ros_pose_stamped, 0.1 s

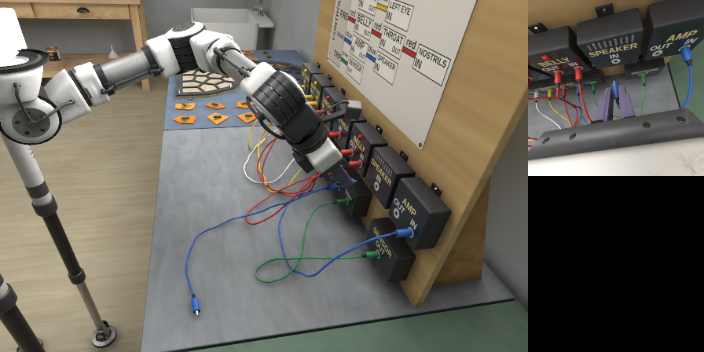R 843 -216 192, 64 4 -77, 5 -100 0, 11. Base. Camera 574 -711 574, 18 79 -58, 98 -19 5
pose: {position: {x: 0.8426, y: -0.2163, z: 0.1917}, orientation: {x: -0.939, y: -0.024, z: -0.342, w: 0.010}}
gripper: {position: 0.0114}
base: {forward: 0.0000, left: 0.0000, turn_left: 0.000}

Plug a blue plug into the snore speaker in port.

pose: {position: {x: 0.8611, y: -0.2194, z: 0.1806}, orientation: {x: -0.939, y: -0.004, z: -0.345, w: 0.000}}
gripper: {position: 0.0004}
